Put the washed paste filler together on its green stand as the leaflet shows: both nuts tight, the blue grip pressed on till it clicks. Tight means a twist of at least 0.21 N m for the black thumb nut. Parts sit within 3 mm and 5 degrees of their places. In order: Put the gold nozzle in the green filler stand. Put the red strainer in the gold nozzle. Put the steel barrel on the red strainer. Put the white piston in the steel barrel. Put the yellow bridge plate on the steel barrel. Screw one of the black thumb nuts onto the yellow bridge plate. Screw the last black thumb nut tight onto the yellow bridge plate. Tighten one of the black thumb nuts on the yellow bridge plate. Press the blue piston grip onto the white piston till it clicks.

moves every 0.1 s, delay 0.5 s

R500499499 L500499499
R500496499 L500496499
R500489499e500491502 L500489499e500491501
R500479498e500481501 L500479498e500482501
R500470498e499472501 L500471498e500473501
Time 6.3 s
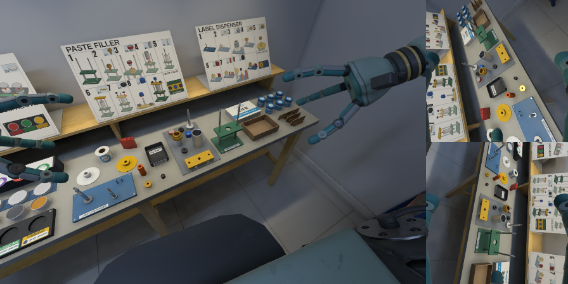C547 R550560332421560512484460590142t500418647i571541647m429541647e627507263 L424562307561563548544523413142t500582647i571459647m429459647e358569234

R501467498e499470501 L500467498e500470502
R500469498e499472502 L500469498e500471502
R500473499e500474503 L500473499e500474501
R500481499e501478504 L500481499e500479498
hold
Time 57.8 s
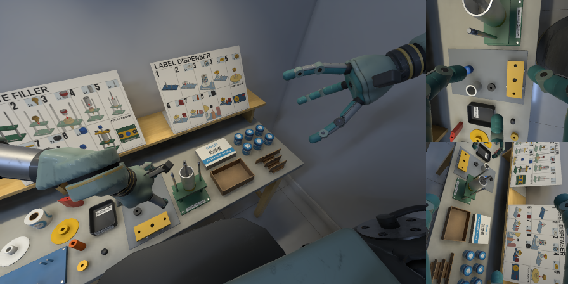C547 R550559332421560512484460590142t500418647i571541647m429541647e626507262 L453619307505594533586513451083t500550647i543475646m457475647e383547282

L494546496487484500500
L496539497489486500500
L498530498491489501500
L499518498
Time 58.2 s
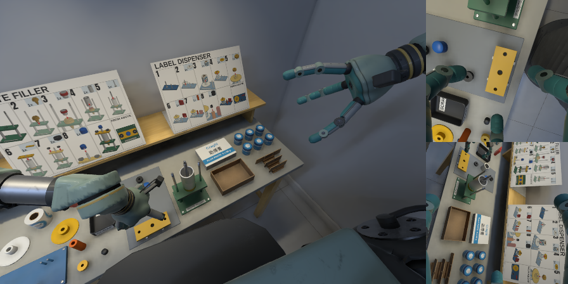C547 R550559332421560512484460590142t500418647i571541647m429541647e626507262 L447638301503598521596503472083t500550647i543475646m457475647e379563277

hold
L500501499500499500500
hold
hold
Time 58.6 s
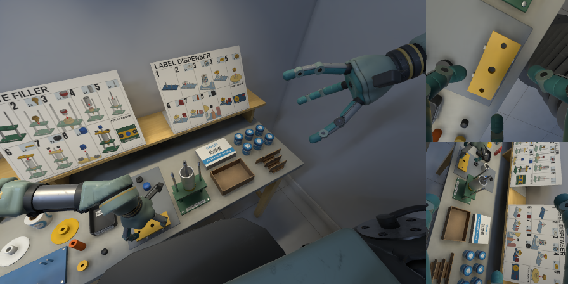C547 R550559332421560512484460590142t500418647i571541647m429541647e626507262 L445654299501600505600500491083t500550647i543475646m457475647e380575276

L499507499
L499516499
L499523499
L500524499t500496500i497502500m503502500
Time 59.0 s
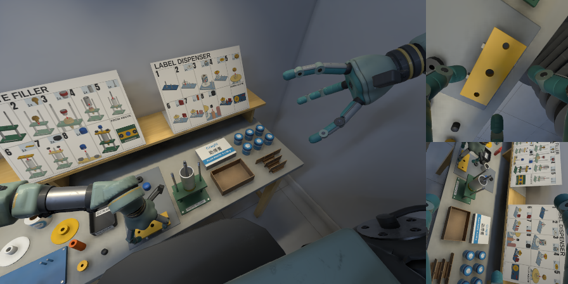C547 R550559332421560512484460590142t500418647i571541647m429541647e626507262 L445659299500600500600500496083t500550647i543475646m457475647e382578277

L500520500t500495500i494503500m506503500
L499515499t500497500i497502500m503502500
L499508499t500494499i493504499m507504499
Lt500499500i501500500m499500500
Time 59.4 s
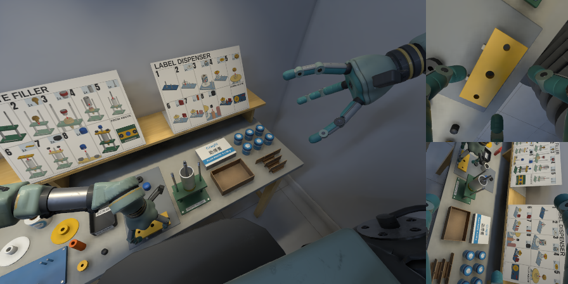C547 R550559332421560512484460590142t500418647i571541647m429541647e626507262 L445662299500600500600500497083t500550647i543475646m457475647e382580277

Li501500500m499499500
Lt500497500i500500501m500499500
Lt500496500i494503500m506503500
Lt500489498i485508497m515509497
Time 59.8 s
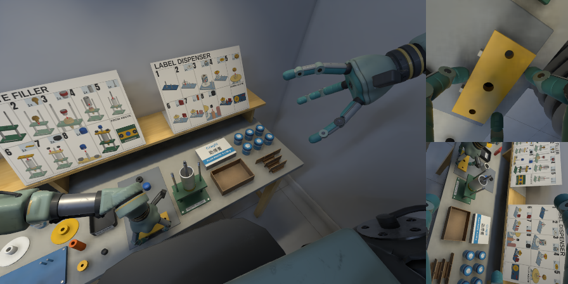C547 R550559332421560512484460590142t500418647i571541647m429541647e626507262 L445669299500600500600500497075t500546647i539477646m461477647e384584276

L500499499499500500500t500483496i477513493m523513493
Lt500482496i477514493m522512493
Lt500482496i473517491m521506494
Li475517492m517499497
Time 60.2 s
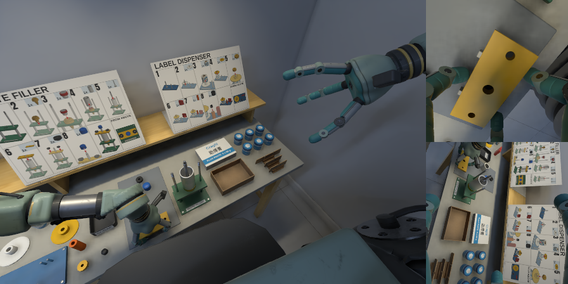C547 R550559332421560512484460590142t500418647i571541647m429541647e626507262 L445670299500600500600500497073t500543646i539478647m461478646e384585276

L498498499t500490497i478515493m512492499
L498496499501500500500t500494498i483514495m508488500
L498491499t500498500i487512497m504489501
L498486499t501500500i489510498m501490501
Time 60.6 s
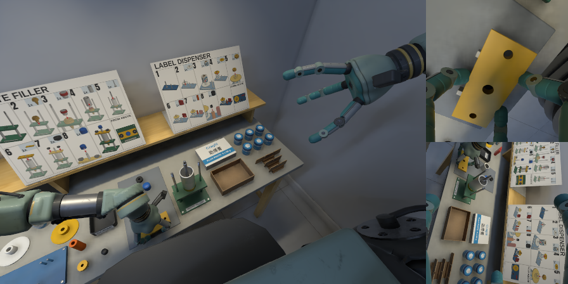C547 R550559332421560512484460590142t500418647i571541647m429541647e626507262 L445670299500600499600500497056t500535645i537478646m471491644e384585276

L499482499t500501501i488508498m499492501
L500481499i487505498m501499500
L500484499t500497499i484506497m505501498
Lt500495498i482508496m508503497
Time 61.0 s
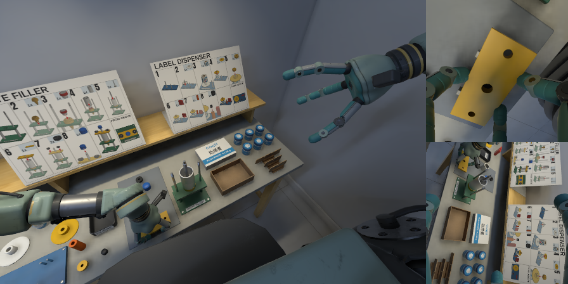C547 R550559332421560512484460590142t500418647i571541647m429541647e626507262 L445670299500600500600500496056t500534645i540478647m473489645e384585276

Li484509497m509501498
Lt500496499m509499499
Lt500495499i483511496m510500498
L499497499t500494499i482511496m511500498
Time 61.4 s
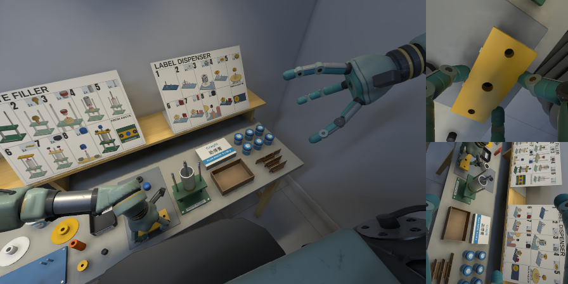C547 R550559332421560512484460590142t500418647i571541647m429541647e626507262 L445664299500600500600500496061t500536646i540479647m470485646e383582276

L500487499m511499498
L500474500t500495499i483510496m509498498
L501458501500501500500t500497499i485510497m508497499
L502449501499501501500t500498499i486509497m506496499
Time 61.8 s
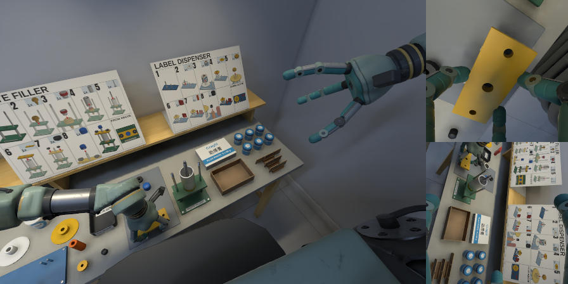C547 R550559332421560512484460590142t500418647i571541647m429541647e626507262 L445663299500600500600500497059t500535645i539479647m470486645e382580276

L505442503i487508497m505496499
L508439505
L511438509499501501500t500496499i484510496m508498498
L514439511t500493498i481512495m511500497
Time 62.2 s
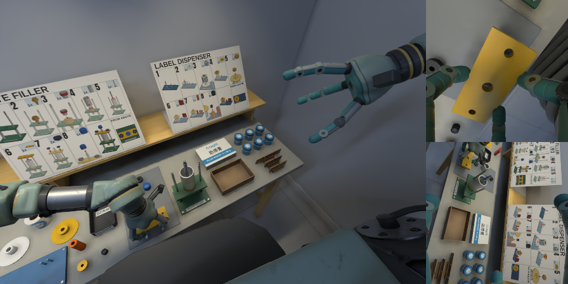C547 R550559332421560512484460590142t500418647i571541647m429541647e626507262 L445658299500600500600500497059t500535646i540479647m471486645e382578277

L518442515499501501500t500492498i479512495m512501497
L522444518m512500497
L526449523499501501500i480512495m511499498
L530453526t500494499i481512495m510499498
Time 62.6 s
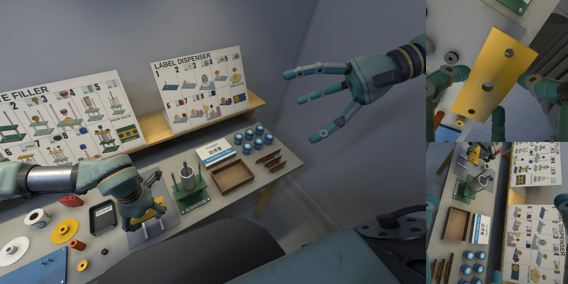C547 R550559332421560512484460590142t500418647i571541647m429541647e626507262 L447639301499600499600501496060t500535645i541479647m471485645e382566280

L535460531t500495499i482511495m509498498
L538466533500501501500t500496499i483510496m508498498
L541473536t500496499i482507497m506501499
L540481536500501501500t500497499i483506497m505501499
